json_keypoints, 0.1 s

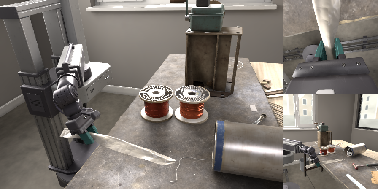R 340 -359 -4, 39 -1 -92, -2 -100 0, 25. Camera 790 -914 539, -34 81 -48, 93 35 -7
{"arm": {"points": [292.5, -357.6, 106.4, 340.1, -336.1, -4.0, 339.0, -381.4, -4.0]}}

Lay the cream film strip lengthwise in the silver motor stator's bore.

{"arm": {"points": [292.6, -357.6, 113.1, 340.1, -336.3, 2.7, 339.0, -381.2, 2.7]}}
